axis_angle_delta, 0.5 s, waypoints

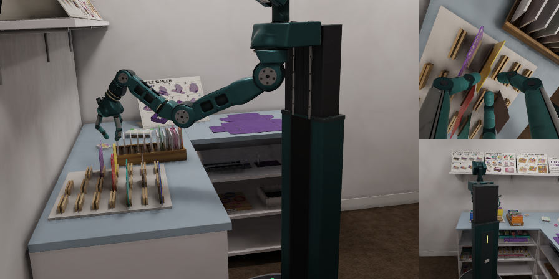R 519 -434 178, -7 -17 -98, -93 36 0, 34, tips 0 -25 152, 22 12 153, -22 12 152. Base. Camera 1033 1245 603, -48 -84 -26, -86 50 -4

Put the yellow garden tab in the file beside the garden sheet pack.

position: -0.3 0.0 -2.2; rotation: 0.63 -0.70 0.35 0.1; gripper: 2.3; thumb: 0.0 0.4 0.0; index: -0.6 -0.4 0.0; middle: 0.5 -0.3 0.0
base: 0.0 0.0 0.0
